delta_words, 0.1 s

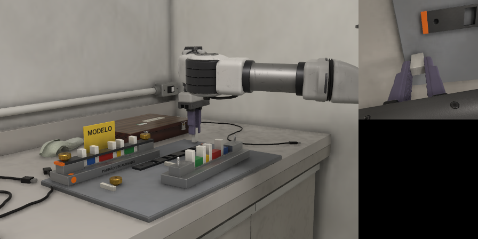R 43 262 1281, 0 100 1, -55 0 -83, 19. Camera 317, 0 18 98, 100 2 0

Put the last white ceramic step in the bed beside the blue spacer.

R right 7 up 19 near 23 ccw 9 close 9
